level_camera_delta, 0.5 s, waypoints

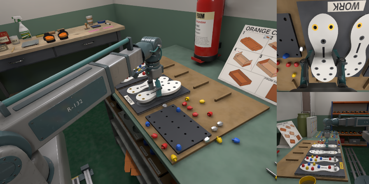R 23 463 713, 0 100 -1, -47 1 89, 55. Base. Camera 525, -7 54 84, 99 12 0

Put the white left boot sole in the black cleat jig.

R500518500501500500490
